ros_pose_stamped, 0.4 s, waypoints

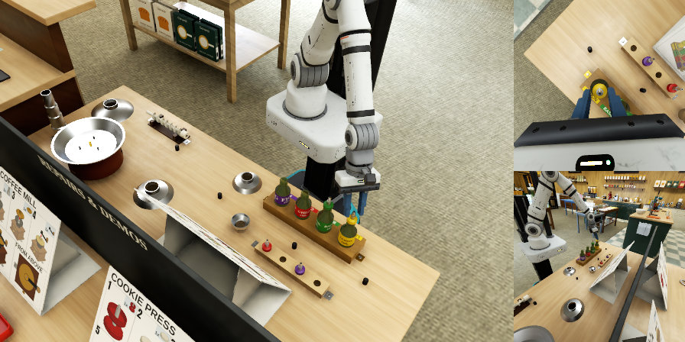R 330 452 172, 19 27 -94, 86 -50 3, 30. Camera 1032 822 1086, -47 -52 -72, -76 66 2
pose: {position: {x: 0.3302, y: 0.4515, z: 0.1717}, orientation: {x: -0.854, y: -0.493, z: -0.153, w: 0.069}}
gripper: {position: 0.0295}

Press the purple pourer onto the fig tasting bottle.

pose: {position: {x: 0.3641, y: 0.4602, z: 0.2068}, orientation: {x: -0.864, y: -0.477, z: -0.149, w: 0.069}}
gripper: {position: 0.0296}
